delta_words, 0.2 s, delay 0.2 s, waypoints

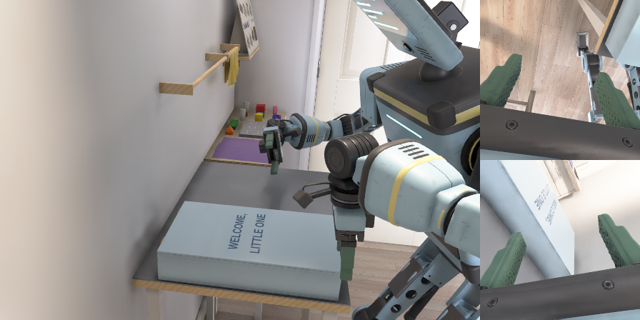R 114 482 1191, -12 10 -99, -23 -97 -7, 80. L 212 464 660, 6 100 -1, 15 0 99, 80. Base. Camera 648, 1 38 92, 100 -4 0

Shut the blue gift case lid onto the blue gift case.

done
